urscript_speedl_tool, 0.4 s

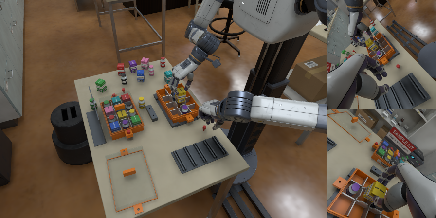R 80 634 720, -3 100 -1, -92 -3 -39, 30, tips 16 26 124, 24 70 125, 7 71 125, -10 43 56, -22 42 51. L 180 608 507, 0 100 0, 35 0 -94, 16, tips 15 -32 125, 24 -62 126, 6 -62 125, -10 -40 66, -21 -39 59. Base. Camera 761, 0 72 69, 100 0 0

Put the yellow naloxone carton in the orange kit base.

speedl(in_tool([0.001, -0.008, 0.069, 0.05, 0.00, -0.04]), a=5) # right
rq_move(215) # right
set_thumb([0.000, 0.000, 0.000]) # right
set_index([0.000, 0.000, 0.000]) # right
set_middle([0.000, 0.000, 0.000]) # right
set_ring([0.000, 0.000, 0.000]) # right
set_little([0.000, 0.000, 0.000]) # right
speedl(in_tool([0.000, 0.000, 0.000, 0.00, 0.00, 0.00]), a=5) # left
rq_move(213) # left
set_thumb([0.000, 0.000, 0.000]) # left
set_index([0.000, 0.000, 0.000]) # left
set_middle([0.000, 0.000, 0.000]) # left
set_ring([0.000, 0.000, 0.000]) # left
set_little([0.000, 0.000, 0.000]) # left
set_base([0.000, 0.000, 0.000])
